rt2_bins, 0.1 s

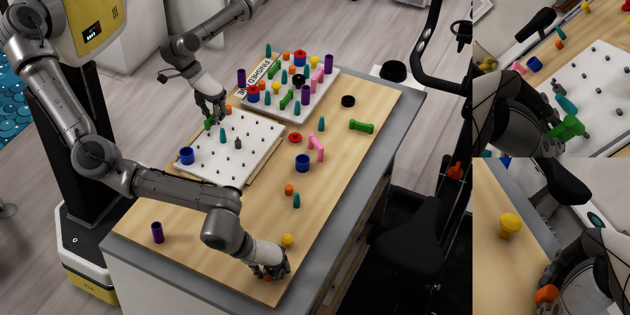R 828 -316 855, 1 0 -100, 87 50 1, 17, tips 15 30 134, 26 63 135, 7 64 135, -11 47 60. L 437 61 906, 6 1 -100, -100 5 -6, 7, tips 17 -38 134, 26 -62 135, 7 -61 135, -11 -47 60. Base. Camera 1244 -1077 2190, -37 58 -72, 87 50 -5

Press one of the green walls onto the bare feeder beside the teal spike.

0 128 128 128 128 128 128 249 128 128 128 128 128 128 128 128 128 128 128 128 128 128 124 128 128 132 255 128 128 128 128 128 128 128 128 128 128 128 128 128 128 128
